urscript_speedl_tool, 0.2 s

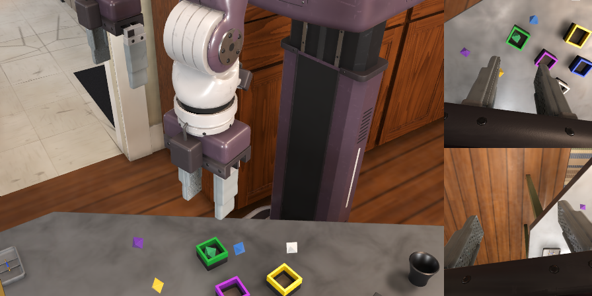R -162 363 669, 0 100 0, 68 0 -73, 94. L -18 432 448, 0 100 1, 78 1 -63, 44. Camera 566, 0 62 79, 100 0 0

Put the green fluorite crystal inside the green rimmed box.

halt
